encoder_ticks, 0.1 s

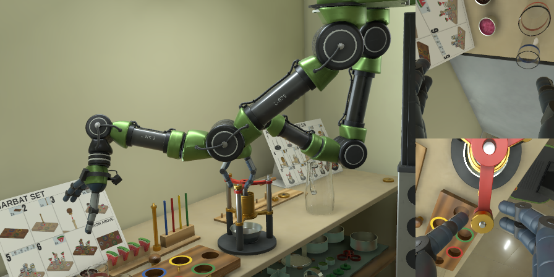R joints -37 4 118 -13 -84 -162, 449 30 247, 0 1 -100, -96 -29 0, 38, tips 0 -29 146, 12 25 147, -12 25 147. L joints 20 45 58 -27 -101 -46, 728 505 276, 47 14 -87, -80 49 -35, 126, tips 0 75 145, 12 -74 147, -12 -74 147. Torso joints 752. Base. Camera -212 1584 744, 44 -88 -20, -90 -43 -5
1622,2096,3386,1901,1097,201,38,0,-29,146,12,25,147,-12,25,147,2276,2563,2702,1737,896,1521,126,0,75,145,12,-74,147,-12,-74,147,752,0,0,2048

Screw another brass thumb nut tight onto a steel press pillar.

1619,2107,3372,1954,1113,132,38,0,-28,146,12,25,147,-12,25,147,2276,2561,2708,1737,893,1520,126,0,75,145,12,-74,147,-12,-74,147,752,0,0,2048
